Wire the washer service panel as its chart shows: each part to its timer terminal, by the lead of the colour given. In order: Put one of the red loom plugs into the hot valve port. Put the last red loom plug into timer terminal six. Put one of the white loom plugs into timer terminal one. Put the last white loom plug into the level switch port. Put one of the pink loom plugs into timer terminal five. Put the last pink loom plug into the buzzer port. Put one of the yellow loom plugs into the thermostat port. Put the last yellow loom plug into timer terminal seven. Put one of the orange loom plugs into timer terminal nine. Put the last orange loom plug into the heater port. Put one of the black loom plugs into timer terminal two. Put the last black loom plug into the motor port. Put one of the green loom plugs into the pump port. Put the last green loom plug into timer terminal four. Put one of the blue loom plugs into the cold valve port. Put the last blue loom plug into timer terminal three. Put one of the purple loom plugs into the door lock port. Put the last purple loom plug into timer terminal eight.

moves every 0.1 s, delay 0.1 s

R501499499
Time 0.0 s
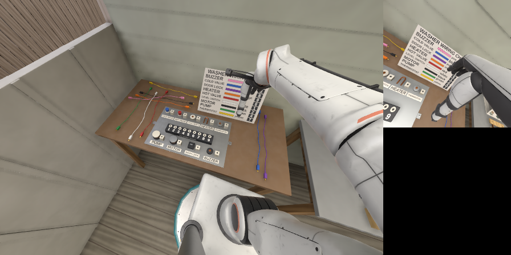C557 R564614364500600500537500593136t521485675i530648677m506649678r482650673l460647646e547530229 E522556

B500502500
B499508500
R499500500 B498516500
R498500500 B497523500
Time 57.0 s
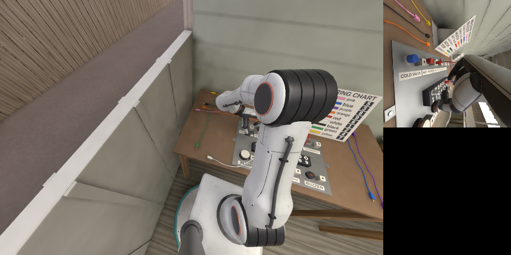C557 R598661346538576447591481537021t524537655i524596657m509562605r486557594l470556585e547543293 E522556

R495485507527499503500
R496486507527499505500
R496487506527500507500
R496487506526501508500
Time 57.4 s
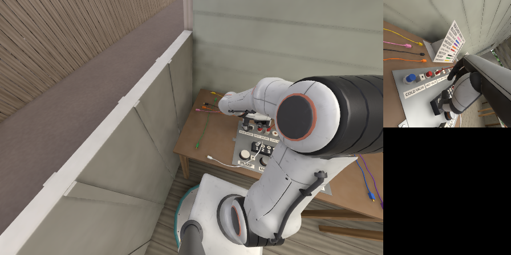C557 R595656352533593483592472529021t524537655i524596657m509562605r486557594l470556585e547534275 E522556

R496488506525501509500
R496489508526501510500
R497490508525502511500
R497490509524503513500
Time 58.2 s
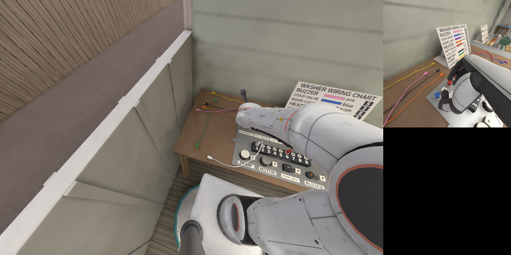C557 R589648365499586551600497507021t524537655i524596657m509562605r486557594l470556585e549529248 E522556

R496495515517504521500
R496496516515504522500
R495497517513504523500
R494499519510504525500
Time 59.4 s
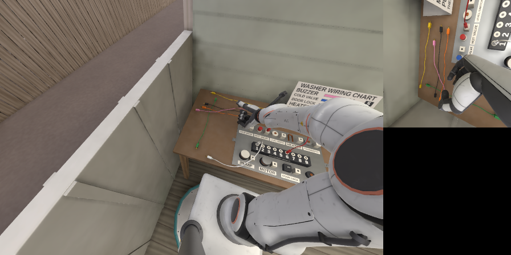C557 R572645380451532581551586496021t524537655i524596657m509562605r486557594l470556585e552529254 E522556

R485501475489505524500
R484500474487504523500
R483500472485504523500
R482500471483505521500
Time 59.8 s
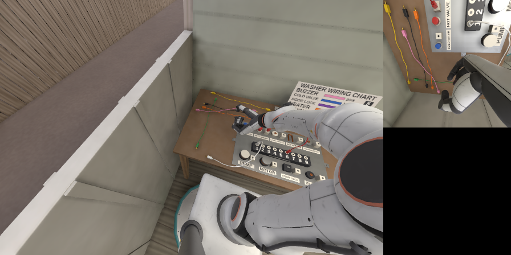C557 R564645369448527581515596478021t524537655i524596657m509562605r486557594l470556585e552529251 E522556

R481499470482504519500
R479498468481504518500
R478498465479503517500
R475499462477502515500
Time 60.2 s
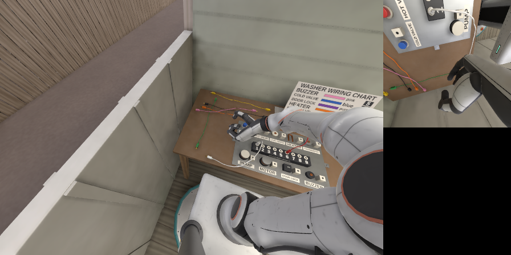C557 R556645354447533578484587453021t524537655i524596657m509562605r486557594l470556585e550529247 E522556

R473500459476502513500
R472504458476501511500
R472511458475500511500
R475520464474498511500
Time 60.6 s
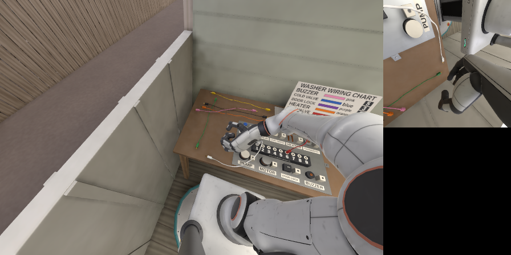C557 R544646335444549567465559427021t524537655i524596657m509562605r486557594l470556585e548529244 E522556

R481528473474497510500
R485533481475497509500
R487536486477497508500
R487537489481497507500
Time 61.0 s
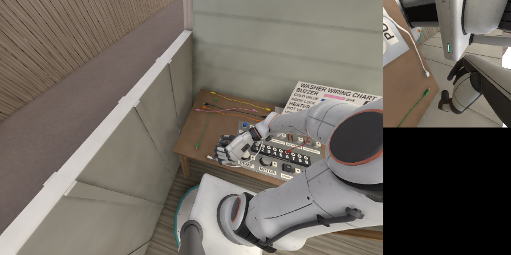C557 R533660320434563541460517410021t524537655i524596657m509562605r486557594l470556585e556530260 E522556

R486537494488497505500
R485536497495498502500
R490529500
R494521501
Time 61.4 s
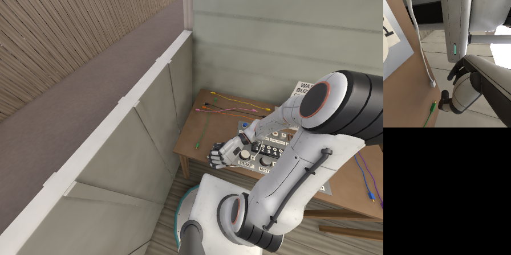C557 R527674317428564528463500407021t524537655i524596657m509562605r486557594l470556585e564539283 E522556

R498510501
hold
R501499499
hold
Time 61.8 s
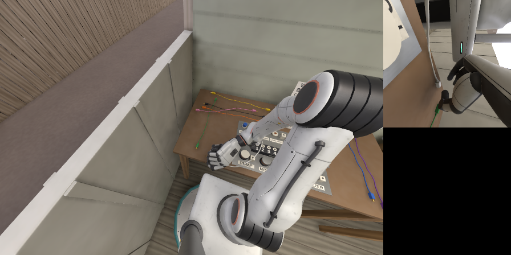C557 R526680317429564529463501407021t524537655i524596657m509562605r486557594l470556585e565542288 E522556

R501501499500501500500t500503500i500496500
R502506501500502500500t500505500i500495500
R503511502500503500500i501495500
R503513501t500503500i501495500
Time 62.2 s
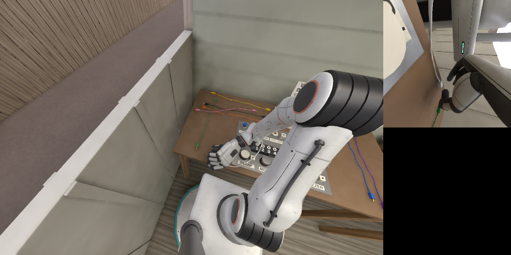C557 R526682318429564530462501408017t524539655i524593657m509562605r486557594l470556585e565543289 E522556

R502512500500502500500i501495500
R501510500t500502500i500495500
R501507500t500503500i500495500
Rt500504500i500495500
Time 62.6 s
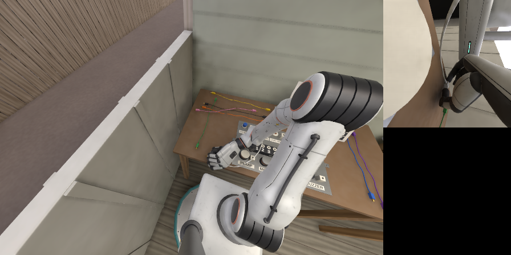C557 R527687318430564531459500409010t524543655i525587657m509562605r486557594l470556585e568546293 E522556

Rt501504500i501495500
R500502500t501504499i501494499
Rt501504499i501494499
Rt500504500i501494499
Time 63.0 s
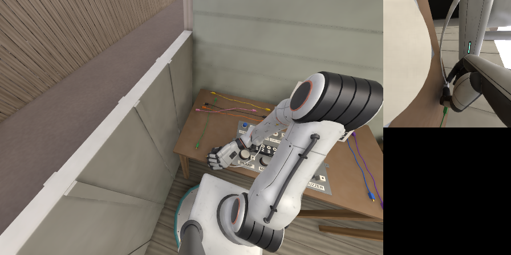C557 R527687318430564531459500409005t524547655i525585657m509562605r486557594l470556585e568546294 E522556

Rt500503500
Rt500503500i501494499
Rt501504498i501493497r500500499l500500499
R501498501t502514493i503484491m500500496r500500496l500500497
